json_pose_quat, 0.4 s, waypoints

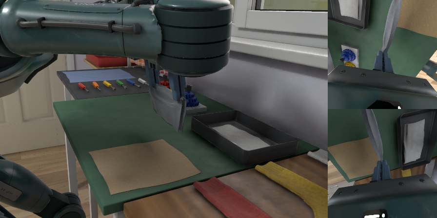R 419 -139 144, 17 -1 -99, 98 7 17, 3. L 411 3 144, 17 1 -99, -98 -6 -17, 3. Base. Camera 130 -728 327, 37 87 -32, 92 -38 3
{"right": {"position": [0.419, -0.139, 0.144], "rotation": [0.063, 0.680, 0.729, 0.054], "gripper": 0.003}, "left": {"position": [0.411, 0.003, 0.144], "rotation": [0.063, -0.725, 0.683, -0.056], "gripper": 0.003}, "base": [0.000, 0.000, 0.000]}

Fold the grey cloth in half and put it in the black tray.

{"right": {"position": [0.467, -0.189, 0.148], "rotation": [0.095, 0.677, 0.724, 0.088], "gripper": 0.000}, "left": {"position": [0.460, -0.047, 0.149], "rotation": [0.095, -0.722, 0.679, -0.093], "gripper": 0.002}}
